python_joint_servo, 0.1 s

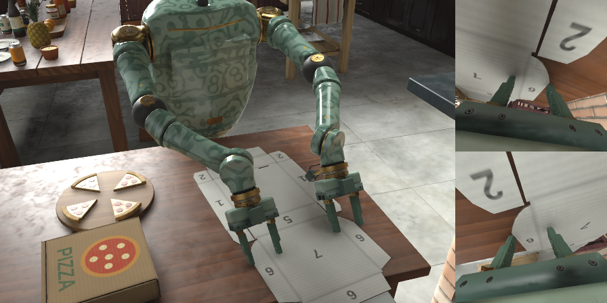R joints 84 11 -83 43 70 -58 60, 764 -130 18, 58 5 -82, 1 100 7, 60. L joints 92 5 -106 39 84 -50 63, 764 105 17, 58 -4 -82, 0 100 -5, 59. Torso joints 242. Base. Camera 1359 -465 718, -78 33 -53, 41 91 -3
right.servo_j([1.470, 0.183, -1.457, 0.754, 1.218, -1.007, 1.047])
right.gripper.move(0.060)
left.servo_j([1.601, 0.089, -1.853, 0.679, 1.473, -0.871, 1.096])
left.gripper.move(0.059)
torso.move(0.242)
base.move(0.000, 0.000, 0.000)

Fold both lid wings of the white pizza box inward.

right.servo_j([1.481, 0.130, -1.474, 0.710, 1.204, -1.049, 1.057])
right.gripper.move(0.057)
left.servo_j([1.604, 0.030, -1.865, 0.622, 1.471, -0.928, 1.093])
left.gripper.move(0.057)
